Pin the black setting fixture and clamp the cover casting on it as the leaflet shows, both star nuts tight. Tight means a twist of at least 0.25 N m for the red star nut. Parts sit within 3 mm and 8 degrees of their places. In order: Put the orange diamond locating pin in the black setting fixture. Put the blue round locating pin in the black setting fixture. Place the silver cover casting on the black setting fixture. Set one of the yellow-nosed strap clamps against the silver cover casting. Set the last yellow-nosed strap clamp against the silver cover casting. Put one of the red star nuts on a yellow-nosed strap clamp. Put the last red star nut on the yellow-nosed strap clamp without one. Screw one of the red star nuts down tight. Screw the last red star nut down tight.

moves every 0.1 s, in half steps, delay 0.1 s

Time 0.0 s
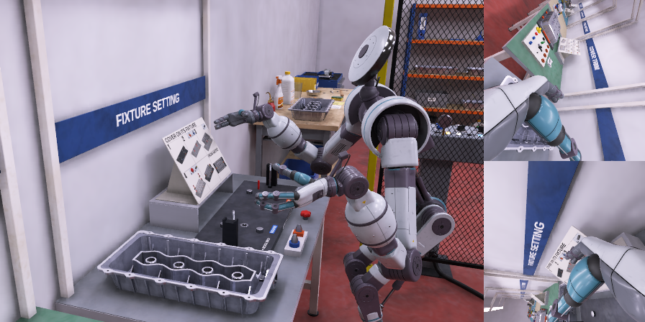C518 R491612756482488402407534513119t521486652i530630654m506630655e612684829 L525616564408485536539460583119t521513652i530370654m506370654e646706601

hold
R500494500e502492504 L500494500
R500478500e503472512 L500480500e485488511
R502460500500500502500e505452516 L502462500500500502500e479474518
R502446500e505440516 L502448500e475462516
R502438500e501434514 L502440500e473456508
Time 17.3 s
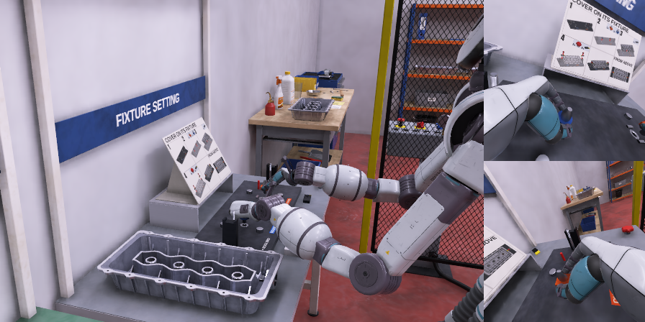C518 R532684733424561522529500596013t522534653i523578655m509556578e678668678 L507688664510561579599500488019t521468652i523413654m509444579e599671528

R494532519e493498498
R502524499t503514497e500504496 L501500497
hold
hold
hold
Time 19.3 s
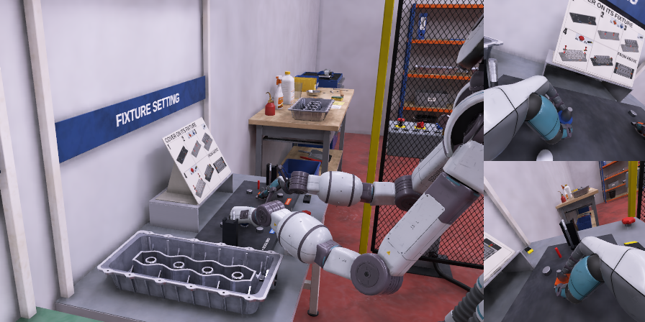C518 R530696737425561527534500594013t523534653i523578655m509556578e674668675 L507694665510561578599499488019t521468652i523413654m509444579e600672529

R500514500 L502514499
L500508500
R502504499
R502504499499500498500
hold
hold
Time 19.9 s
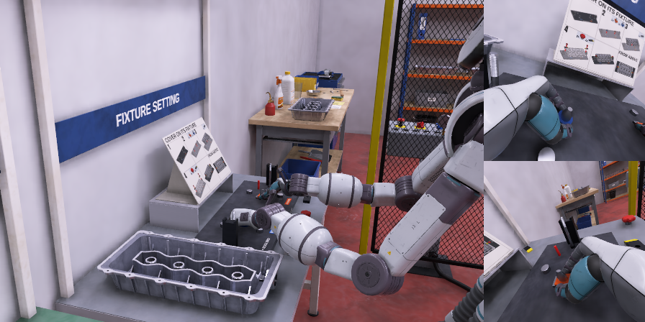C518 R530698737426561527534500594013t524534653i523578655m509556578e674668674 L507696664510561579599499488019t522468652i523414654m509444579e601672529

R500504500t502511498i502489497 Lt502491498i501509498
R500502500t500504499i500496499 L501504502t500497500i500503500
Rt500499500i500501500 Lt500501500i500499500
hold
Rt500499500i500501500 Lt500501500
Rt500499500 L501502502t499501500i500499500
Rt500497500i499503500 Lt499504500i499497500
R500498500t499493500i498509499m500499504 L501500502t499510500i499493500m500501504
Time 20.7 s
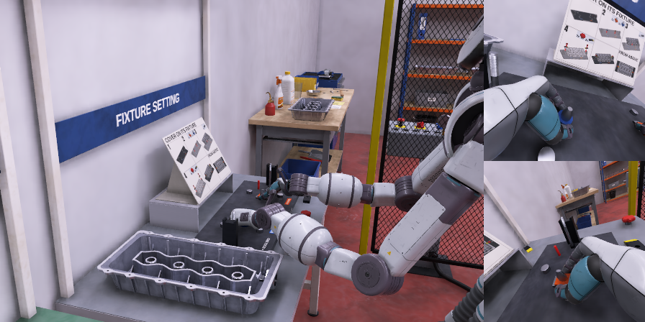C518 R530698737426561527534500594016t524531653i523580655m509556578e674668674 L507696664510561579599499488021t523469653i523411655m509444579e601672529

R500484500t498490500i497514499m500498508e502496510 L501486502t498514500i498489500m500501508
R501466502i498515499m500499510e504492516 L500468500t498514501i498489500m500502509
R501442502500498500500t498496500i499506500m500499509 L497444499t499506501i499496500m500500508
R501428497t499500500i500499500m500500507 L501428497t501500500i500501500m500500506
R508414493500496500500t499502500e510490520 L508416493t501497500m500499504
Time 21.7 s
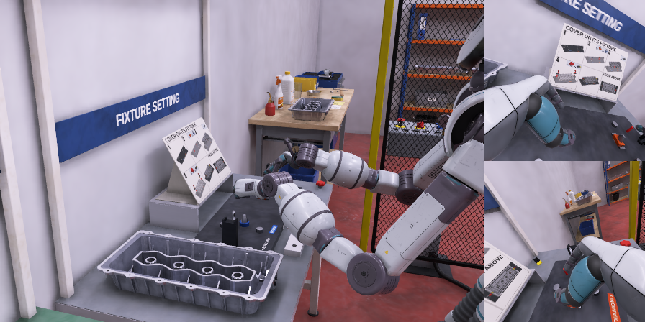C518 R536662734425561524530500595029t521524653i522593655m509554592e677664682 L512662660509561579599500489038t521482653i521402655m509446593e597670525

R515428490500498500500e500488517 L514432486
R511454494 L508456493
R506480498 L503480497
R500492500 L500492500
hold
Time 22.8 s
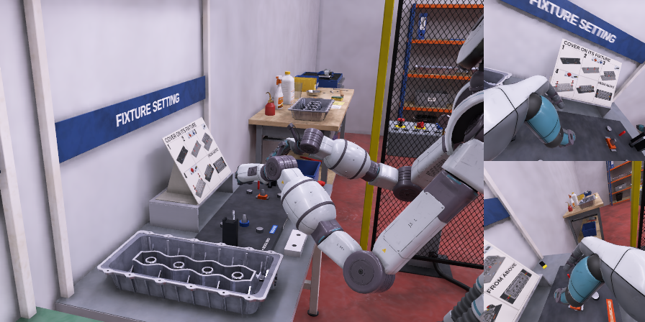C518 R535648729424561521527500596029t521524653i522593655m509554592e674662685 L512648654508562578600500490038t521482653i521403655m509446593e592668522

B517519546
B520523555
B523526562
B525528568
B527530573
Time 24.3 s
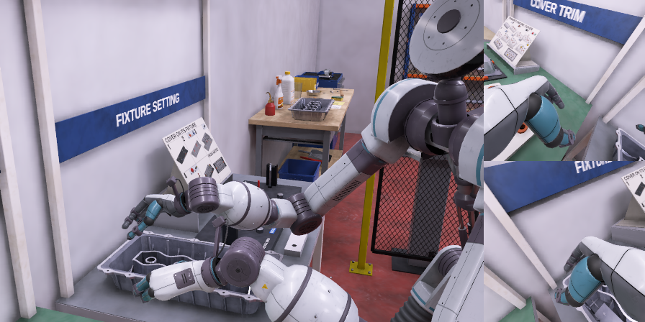C518 R421649541429562465456500590029t521524653i522593655m509554592e554662603 L454649471453561564580500560038t521482653i521402655m509446593e604668428

B514514536
B510510526
B506506516
hold
hold
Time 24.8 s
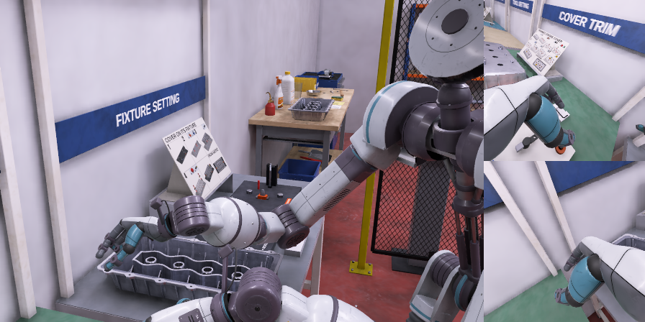C518 R417649504434562457445500584029t521524653i522592655m509554592e541662582 L459649438445561557572500569038t521482653i521403655m509446593e612668414

hold
hold
hold
hold
hold
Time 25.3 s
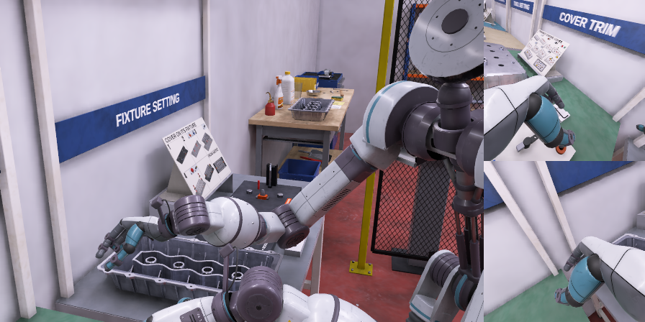C518 R417649505434561456445500583029t521524653i522592655m509554592e541662582 L459648439445561557572500569038t521482653i521403655m509446593e612668415

hold
hold
Lt500501500i501497501m500500502
Lt500509501i503489501m499498518
Lt500520501i506482501m498481543
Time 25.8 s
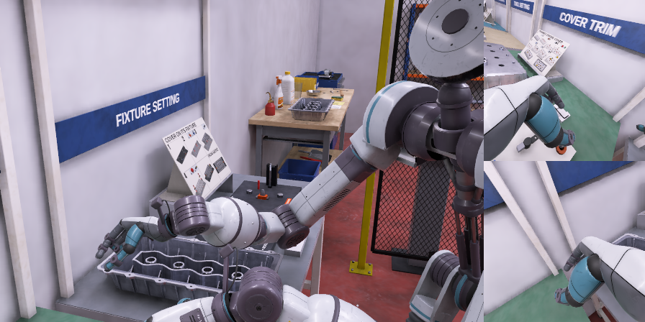C518 R418648505434561456445500583029t521524653i522592655m509554592e541662582 L459648439445561557572500569038t521482653i521402655m509446593e612668414

Lt500527499i510475499m499443556
Li507479498m501430542
Lt500514497i507487498m502451518
Li503495499m502475501
Lt500504499m501489499
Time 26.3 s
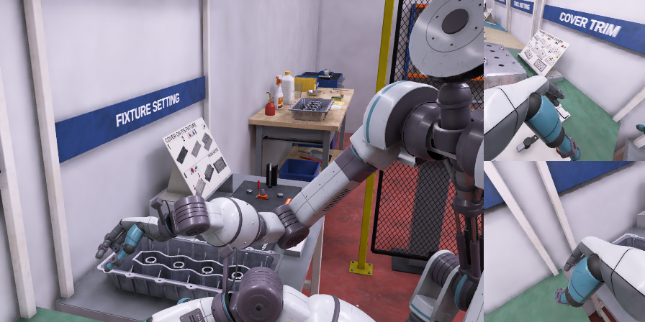C518 R417648505434561456445500583029t521524653i522592655m509554592e541662582 L459648439445561557572500569114t521510653i532372654m508381655e612668414

hold
Rt500499500i500502500m500500501
Rt500491501i501509501m499499512
Rt500478502i505524502m498516541
Rt500470500i507531500m499551557
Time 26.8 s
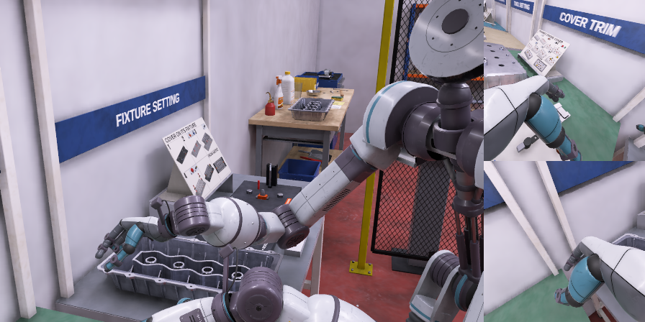C518 R417649504434561456445500583032t521522654i522595655m509553595e541662582 L459648439445561557572500569119t521514652i533370654m509370654e612668414

Rt501476499i508523499m501567548
Rt500482496i508514497m502554521
Rm502529502
Ri503504499m501516499
hold
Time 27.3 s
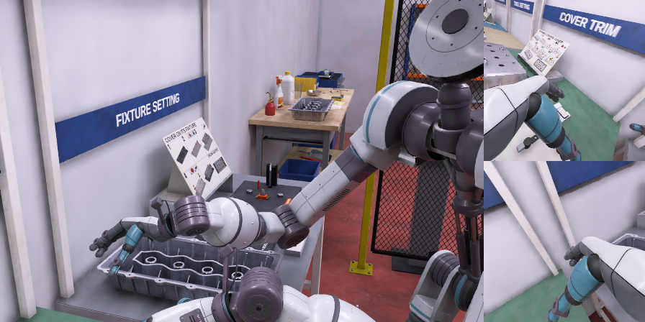C518 R417649504434561456445500583116t522488652i533628654m509621654e541662582 L459648439445561557572500569119t521514652i533370654m509370654e612668414

R498500503501498498500t500506502i500495501m500494501 L502500504t500492502i500502501m500503501
R493504517504494493500t500510502i500491501m500487500 L511502518499504502500t500489502i500506501m500507501
R488506532509490489500t500513502i500489501 L520506537496508502500t500486501i500509500m500510500
R483510550512484484500t500512500i500490500m500492500 L534508561493514505500t500488500i500510500m500511500
R476510562515478478500t500509499i500490499m500492500e478462563 L546508580492518507500t500490500i500510500m500511500
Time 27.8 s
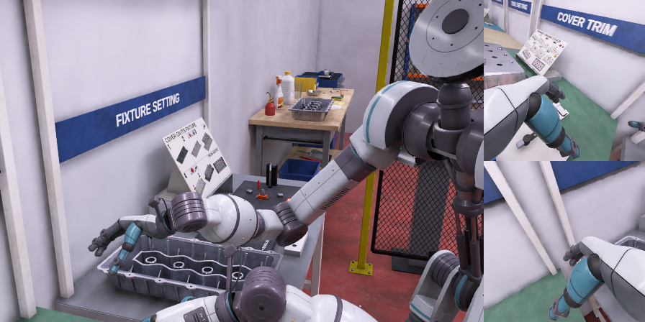C518 R416650508439566456441500581103t521496654i533621655m509617654e540660585 L461649442446562558574502567107t521503654i533377655m509376655e614669415

R473510567516476477500t500509499i500490499m500490500e474454566 L554514591489520507500t500491500i500510500m500511500
R474512566516478477500t500509500i500490500m500489500e476454558 L555514594489520507500t500490500i500511500m500511500
R475514564516478477500t500510500i500490500m500489500 L556514595491522508500t500489500i501511500m500511500
R475512564516476477500t500511500i500489500m500489500 L556514595491522508500t500490500i501511500m500511500
R475514564517476478500t500511500i500489500m500489500 L555514594491522508500t500491500i500511500m500511500e531512502
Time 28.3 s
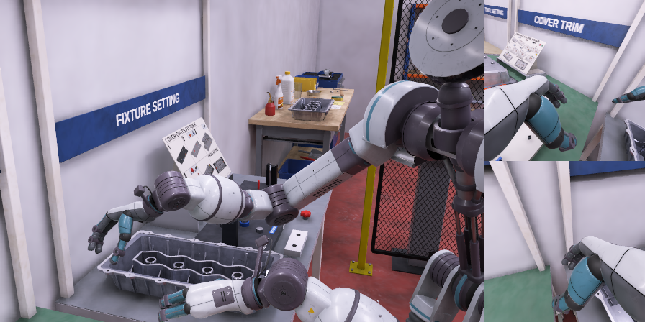C518 R411654524463582457427503568073t521510653i533605655m509603654e534649600 L476652466452564560584513552074t521488653i533394655m509394655e624674418

R474514566517478478500t500510500i500494500m500495500 L555514594492522507500t500492500i500511500m500511500e525508501
R473512563516478477500t500507500i500495500m500495500 L555512594492522507500t500501500i500501500m500501500e523508504
R473512563516478477500t500502500i500496500 L555512596489522507500i500501500m500501500
R474516561516478477500t500502500 L556514595489522507500t500501500i500502500m500503500
R473516563517478478500t500502500i500499500m500498500 L556514595492522507500t500496500i500505500
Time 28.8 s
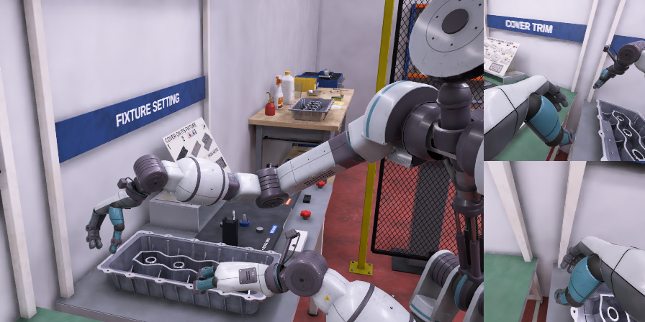C518 R405658542491593465415511552049t521523653i533593654m509592654e527637607 L491656492459567562591525534057t521481654i534404655m509404655e631677420

R474514561517478478500t500499500m500499500 L555514596492522507500t500495500
R474516561517478478500t501500500 L555512596491522508500t500499500i500501500m500501500e507506508
R472516560516478479500t500501500i500499500m500501500 L556514595489522507500t500494499i500503499m500503499e504504509
R473520558516480479500 L555514594489522507500t500498500i500501500m500501500
R476530553515482481500t500501500 L556512595491522508500t500497500i500502500m500502500
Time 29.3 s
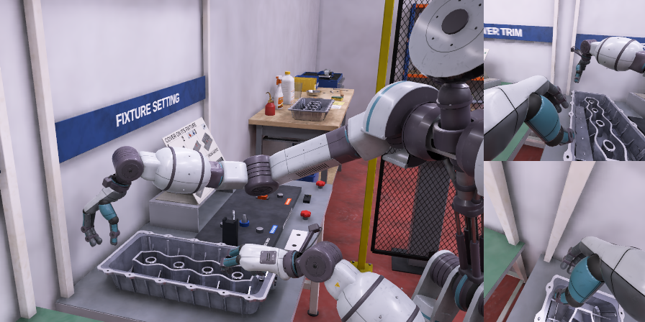C518 R399663559517597481409523535047t522524653i533592654m509591654e518626606 L507660518466571562593534513049t522478653i534409655m509409655e635680425

R482542543512484484500 L556514595492522507500i500499500m500499500
R492542523507490492500 L555514596490522506500i500499500
R497532505 L555512596489522507500e484504521
R500518500 L556512595491522508500
R500504500 L554514591492522507500
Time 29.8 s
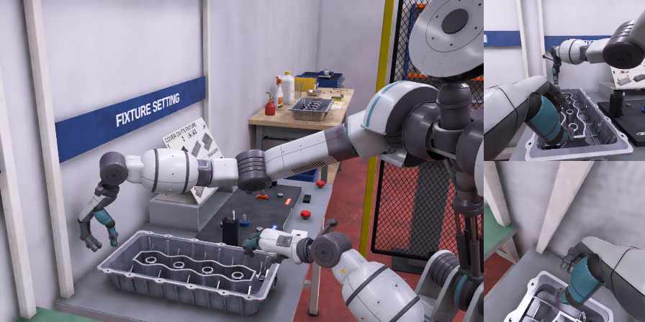C518 R396673568531595491409532527046t522525653i533591654m509592654e513621600 L522664544473575560591541491046t522475653i534409654m509409654e634682432

L549524583493520505500
L538534566493516505500
L521540535
L506536510
L501522498
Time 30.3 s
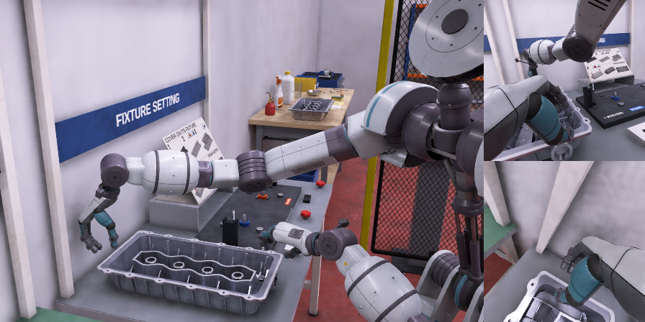C518 R396673568530595491409531527046t522525653i533591654m509592654e514621600 L533671563477578558586544474046t522475653i534409654m509409654e634684438

hold
hold
hold
R503512499 L498510503
R506526497 L496522507501500498500
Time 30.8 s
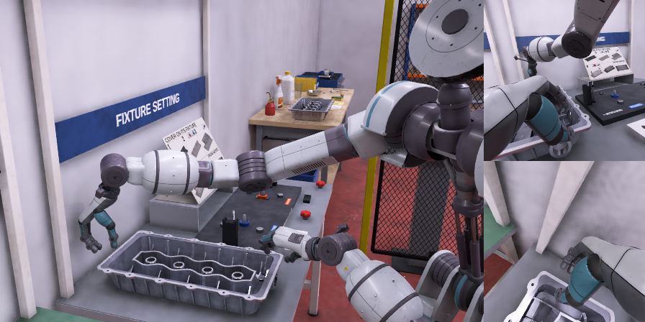C518 R396673568530595491409531527046t522525653i533591654m509592654e514621600 L533674562478578559586544474046t522475653i534409654m509409654e635684438

R508538493500502500500 L496530511
R508538493 L495532513501500498500e505502507
R509538496 L496532516e504502509
R509538496 L496532516e505504512
R508536498 L496528516e505504515
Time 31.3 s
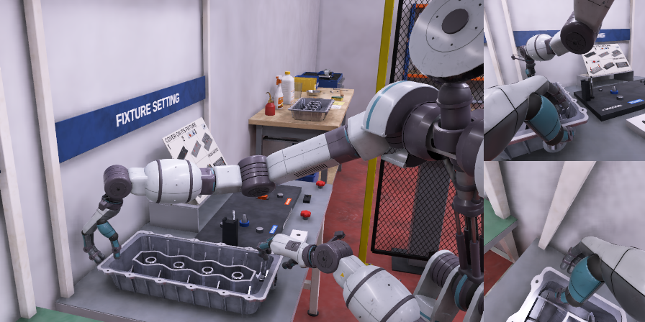C518 R398683567530595491409531528046t522525653i533591654m509592654e516625600 L532682566479578559587543475046t522475653i534409654m509409654e636684440

R506528497 L496522511e505504512
R503516499 L499512506e503502506
R503508499 Le502502501
hold
hold
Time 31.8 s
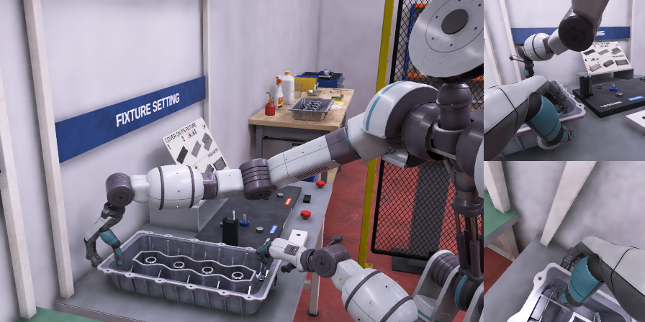C518 R399688567529595491409531528046t522525653i533591654m509592654e517628600 L532686568479578559587543475046t522475653i534409654m509409654e637685442

Rt500501500i500499500m500498500 Lt500498500i500501500m500501500
Rt500505500i500496500m500495500 Lt500495500i500505500m500504500
Lt500495500
Ri500496500m500495500 Lt500495500i500505500m500504500
Rt500504500i500496500m500495500 Lt500496500i500505500m500504500
Rt500504500i500496500m500495500 Lt499496500i500505500m500504500
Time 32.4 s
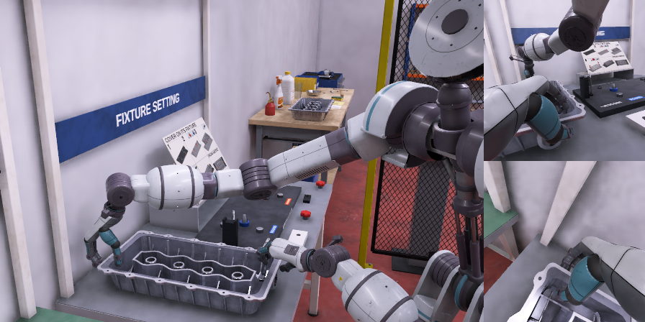C518 R399688567530595491409531528037t522529653i533587654m509587654e517628600 L532686568479578559587543475036t522470653i534414654m509413654e637685442

Ri500496500m500495500 Lt499496500i500505500m500504500
Rt500504500i500496500m500495500 Lt500496500i500505500m500504500
Rt500504500i500496500m500495500 Lt500496500i500505500m500504500
Rt500504500i500496500m500495500 Lt500498500i500505500m500504500
Rt499504500i500496500m500495500 Lt500501500i500505500m500504500
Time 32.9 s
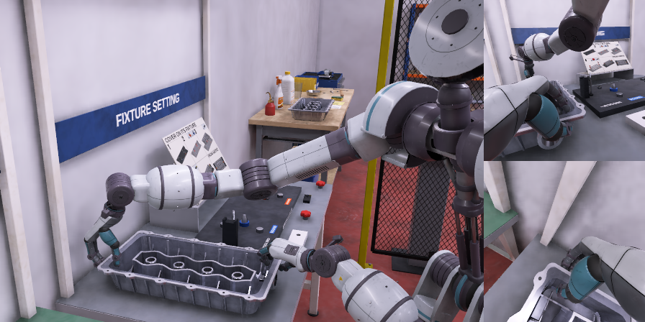C518 R399688567530595491409531528025t522534653i533581654m509579655e517628600 L532686568479578559587543475024t521465654i534422655m509419654e637685442

Rt499504500i500496500m500495500 Lt500501500i499500500m500504500
Rt500505500i500496500m500495500 Lm500504500
Rt500505500i500501500m500500499 Lm500504500
Rt500501500i500499500m500499499 L500500500m500504501
Rt501510497i499495498m500494497 Li501500500m500505500
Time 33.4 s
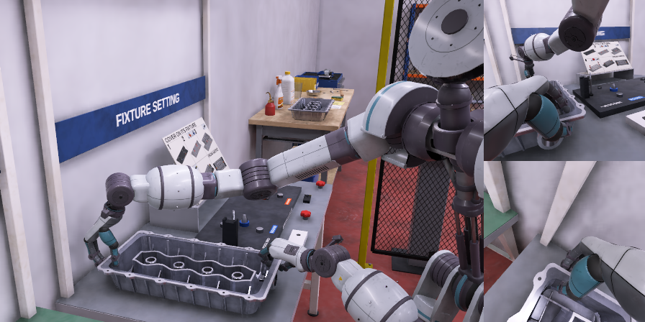C518 R399688567530595491409531528015t521540654i533577655m509574655e517628600 L532686568479578559587543475022t521466654i533423655m509425654e637685442

Rt502519494i499489497m499488496 Lt500496500i501501500m500500499
Rt503526490i498485495m499485494 Lt501487497i500505498m500504497
Ri498487496 Lt502478494i499509497m500507496
Rt502526490i498487496m499487494 Lt503474491i498512496m499511495
Lm499511495
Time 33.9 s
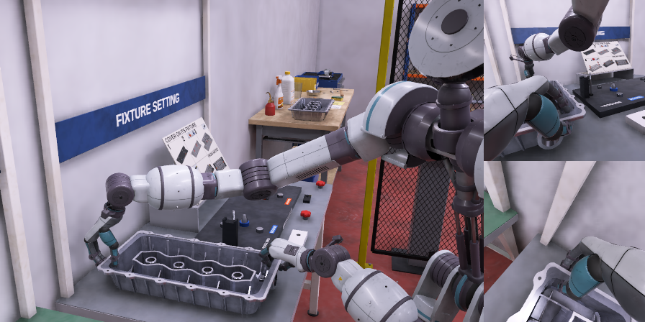C518 R399688567530595491409531528011t522542653i533575654m509572654e517628600 L532686568479578559587543475017t521463653i534424654m509427654e637685442

Lt503475492i498513496m499512495
Lt503474491
Li498513496m499512495
Lt503473491
R498496499 L500494500
R500486500 L500486500
R500474500 L501474498
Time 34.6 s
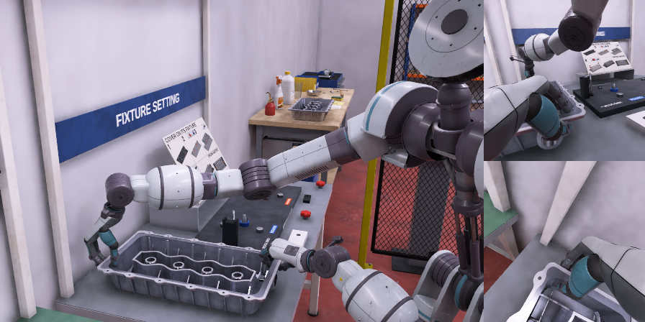C518 R399688567530595491409531528010t522542653i533575654m509571654e517628600 L531686568478577559586544475015t521462653i534425654m509428654e637686443

R500452500 L501452498
R501434498e495476516 L503436499
R502416501 L505420496
R502412504 L506416494e460490498
R501408505499502502500 L502410492501504498500e449486492
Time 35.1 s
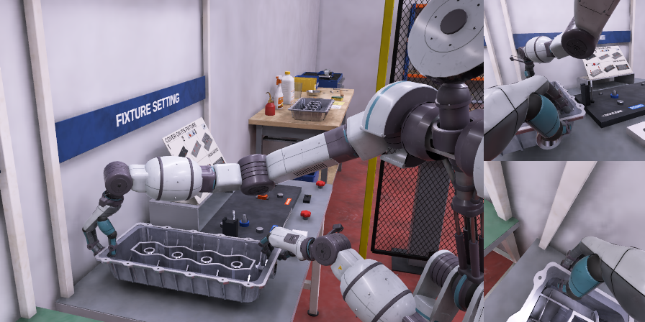C518 R399677567530595491409531528009t522543652i534575654m509571654e516624602 L531675568478577559586544475015t520462653i534425654m509428654e633685444

R501410510499504502500 L502408489501506498500e443482490
R501404514501506503500 L500406484498506499500e438480487
R504406516502506501500 L503408479498508499500e435474481
R515420527500514500500 L510420459499516497500e437464445
R525434540500522500500 L513436438499524497500e440450403
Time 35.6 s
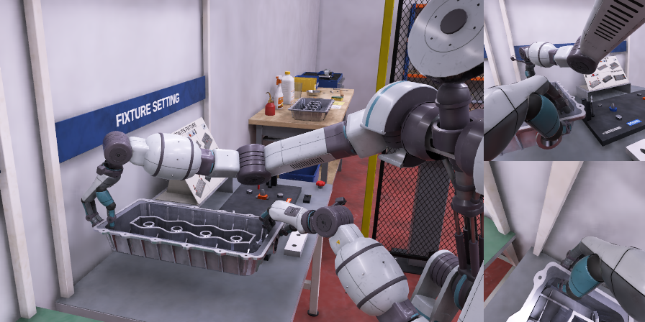C518 R399654570529595490410531532009t522543652i534575654m509571654e513616606 L531652565480577560585544472015t520462653i534425654m509428654e620680441

R537456551502528501500t500524491 L513458417499528497500e453436369
R544470555502530501500 L512470407500532500500e463422352
R552478558500532500500 L507482403501534498500
R557484558500532500500 L502486404499536497500
R562488556502532501500 L496490406499534497500t505473491
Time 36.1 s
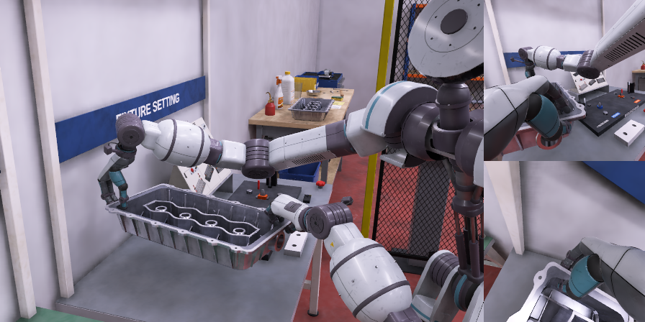C518 R408644583526595482422531554009t522543652i534575654m509571654e519616618 L535642545496577563575544451015t520462653i534425654m509428654e610664409

R567490552502532501500 L491492407499534497500
R572492548500532500500 L488492408499534497500e494426425
R576490548500532500500e551500564 L485490410499534497500e497448452
R582492547501532498500e555472580 L482494416499534497500e493466473
R585490542501532498500e558440596 L477494420499534497500e484474488
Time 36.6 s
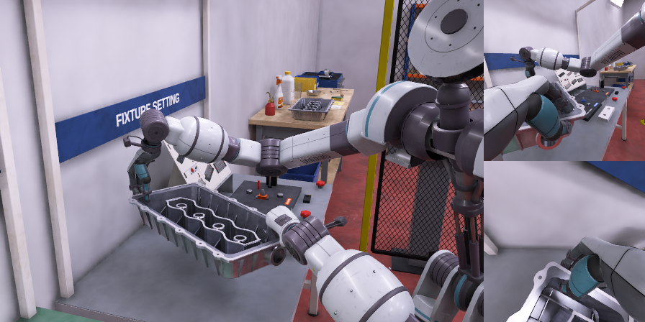C518 R426643597518595475442531575009t522543652i534576654m509571654e532619634 L535641521516578561556544430015t521462653i534425654m509428654e609643385

R588490539501532498500e561414599 L474494425499534497500e476480498
R593492535501532498500e564400594 L472496429499534497500e467480504
R596494530500532500500t499523491i498485495m499488495e563404582 L470496432498534499500e457478510
R595494527500530500500e561410567 L469496438498532499500e451478513
R585492521501526498500e551410552 L472496449497528498500e453478514
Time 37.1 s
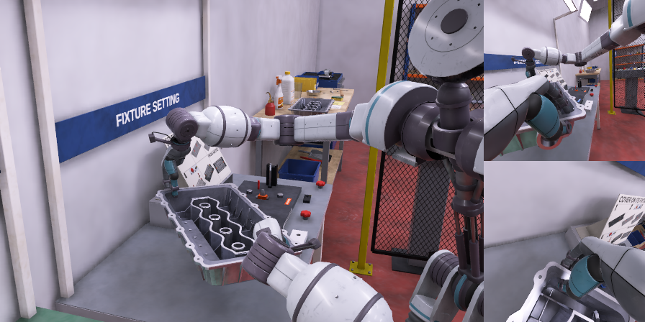C518 R449643607509595471468531590009t522544652i534576654m509571654e549597659 L529641502534577554532544416015t521462653i534425654m509429654e604639385

R572490516501522498500e538398538 L473494459497524498500e454478515
R563490511501520498500e530374529 L476494465498522499500e459478516
R565494507501518498500e525352517 L475498467498520499500e459480516
R569490508500518500500 L474498469496520500500e457478519
R554492506500514500500 L481496477496516500500e464482514
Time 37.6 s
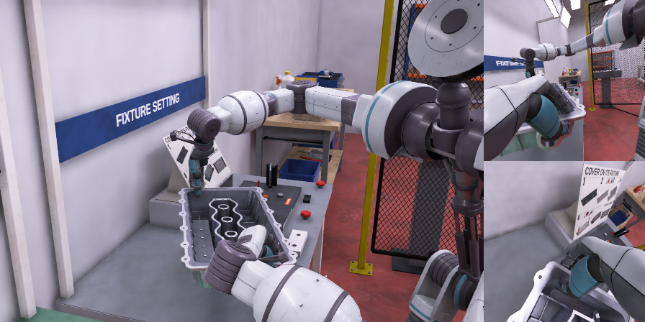C518 R467643610503595469488531594008t522545652i534576654m508571654e560565670 L523641491545577545513545411015t521462653i534425654m509429654e594635389

L492492491e481488505
R506494501 Le494494499
R499490502503498499500
L497494498
R501492498
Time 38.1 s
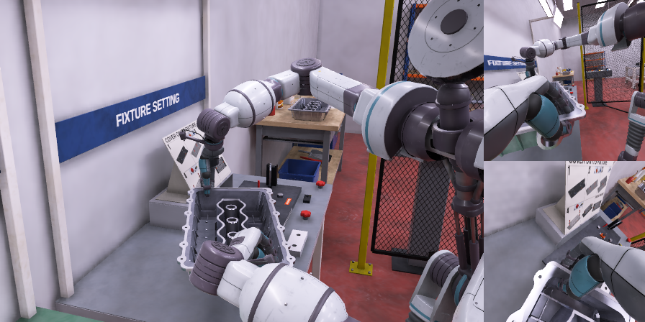C518 R474643611501595468495532595008t522545652i534576654m508570654e563551669 L521641488549577541506544410015t521462653i534426654m509429654e589633391

Rt498521492i497484494m500490495
B500499500
Lt505472490m499510495 B499496498
B498493496
B497490495
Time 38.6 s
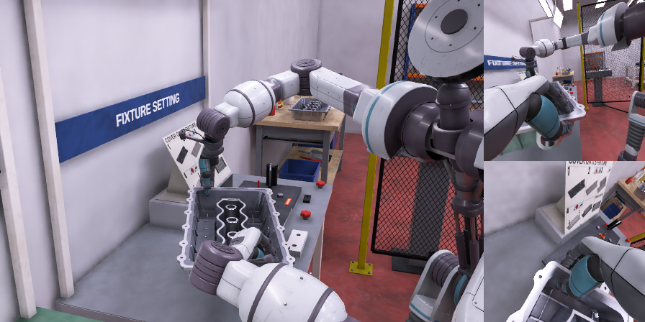C518 R474643612501595468495532595007t522545652i534575654m509570654e563552670 L521641488549577541506544410015t521462653i534426654m509429654e589633391

B497487493
B496483491
B495480490
B495477489
B494475488
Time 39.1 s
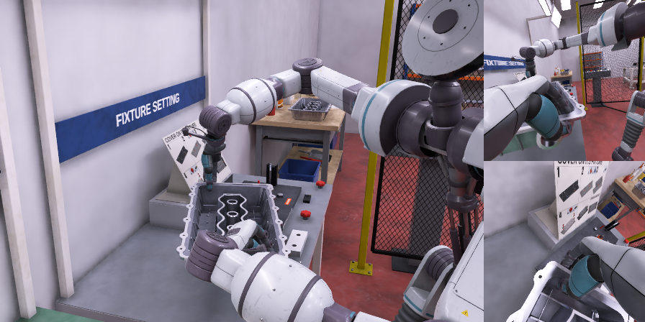C518 R476643624501595468498532595007t522545652i534575654m509570654e566552680 L519641499550577540504544410015t521462653i534426654m509429654e584633401

B493473486
B492471485
B492468484
B492466483
B491465482
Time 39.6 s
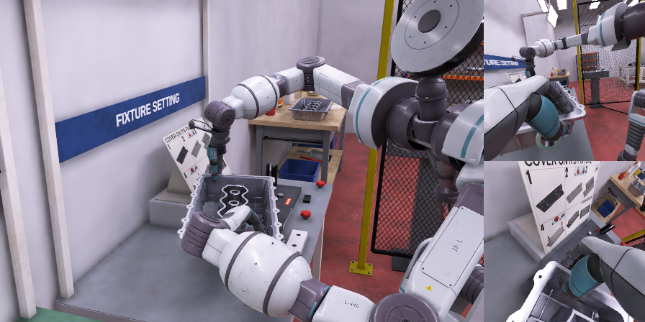C518 R479643649499595468503532595007t522545652i534575654m509570654e572552700 L516641522552577537499544410015t521462653i534426654m509429654e576633420

B491463481
Rt497521492 B490462480
B490461480
B490461480
B490461480
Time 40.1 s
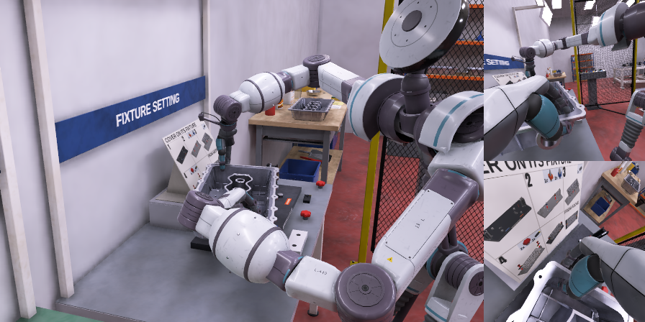C518 R486643681497595468510532594007t522545652i534575654m509570654e583552725 L513641552554577533492544410015t521462653i534426654m509429654e566633446

B490461480
B490461480
B490461481
B490462481
B491463481
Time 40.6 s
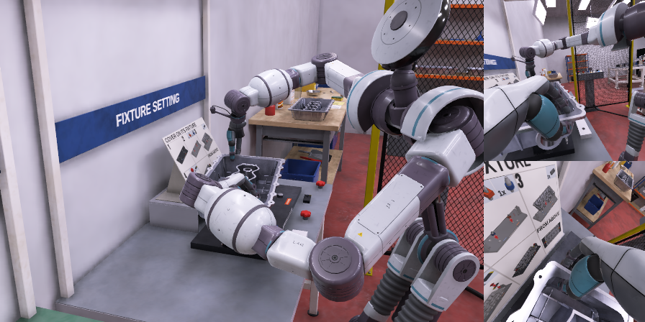C518 R495643714494595468517532593007t522545652i534575654m509570654e595552751 L513641583557577529486544411015t521462653i534426654m509429654e557633473

B491465482
B492467483
B492469484
Rt496521492 Li498513495m500509496 B493470485
B493472486
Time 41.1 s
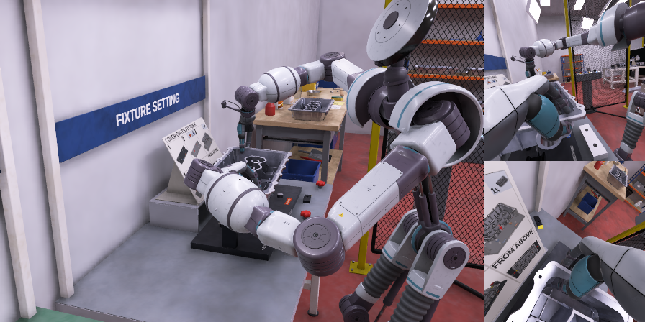C518 R506643743492595469523532592007t522545652i534575654m509570654e608552773 L515641611559577525480544412015t521462653i534426654m509429654e552633498

B494475487
B494478489
B495481490
B496484492
B497487493
